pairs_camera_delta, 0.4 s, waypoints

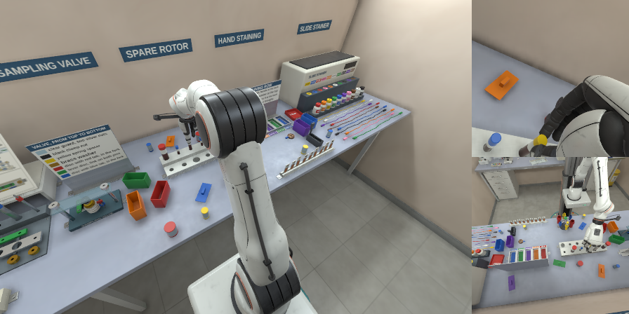R -232 -99 921, 0 71 70, -20 -69 70, 18, tips 30 50 178, 31 84 176, 6 95 178, -14 57 94, -31 55 84. Base. Head -32 45. Camera 702, 0 -71 -70

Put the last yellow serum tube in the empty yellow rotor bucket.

position x=+0 y=-2 z=-2 grip=-15 thumb thumb_x=+2 thumb_y=+12 thumb_z=-3 index index_x=-1 index_y=-7 index_z=-2 ring ring_x=+0 ring_y=+0 ring_z=+0 little little_x=+0 little_y=+1 little_z=+0 | base forward=+0 left=+0 turn_left=+0.0
